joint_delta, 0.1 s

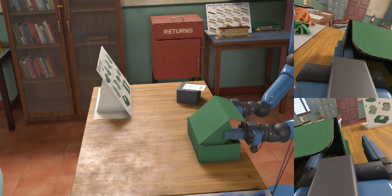R joints -33 -7 75 -118 -46 127, 531 -92 114, 99 -11 5, -11 -99 -4, 94. L joints -17 -9 76 -149 -30 154, 549 128 114, 100 -4 6, -5 -100 3, 6. Torso joints 737. Base. Camera 998 1218 788, -12 -91 -41, -99 15 -4

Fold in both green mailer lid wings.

R469465567606492394500 L499497504512504489494 B500500500
